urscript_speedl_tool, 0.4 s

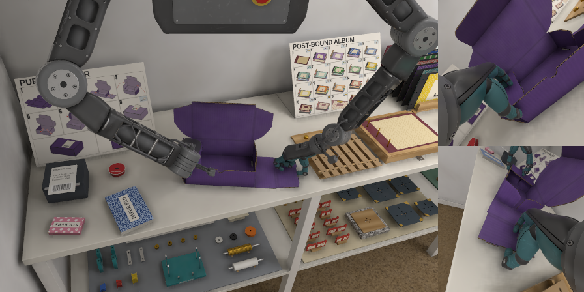R 269 909 897, -8 100 1, -97 -8 22, 27, tips 16 17 107, 16 75 107, 6 44 74, -10 40 66. L -66 836 865, -11 95 30, -16 28 -95, 65, tips 15 -6 125, 21 -84 125, 4 -88 125, -13 -80 122. Base. Camera 908, 2 66 75, 100 -3 0

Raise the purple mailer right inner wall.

speedl(in_tool([0.009, 0.039, -0.070, 0.00, 0.01, -0.01]), a=5) # right
rq_move(182) # right
set_thumb([0.000, 0.000, 0.000]) # right
set_index([0.000, 0.000, 0.000]) # right
set_middle([0.000, 0.000, 0.000]) # right
set_ring([0.000, 0.000, 0.000]) # right
speedl(in_tool([0.000, 0.000, 0.000, 0.00, 0.00, 0.00]), a=5) # left
rq_move(128) # left
set_thumb([0.000, 0.000, 0.000]) # left
set_index([0.000, 0.000, 0.000]) # left
set_middle([0.000, 0.000, 0.000]) # left
set_ring([0.000, 0.000, 0.000]) # left
set_base([0.000, 0.000, 0.000])
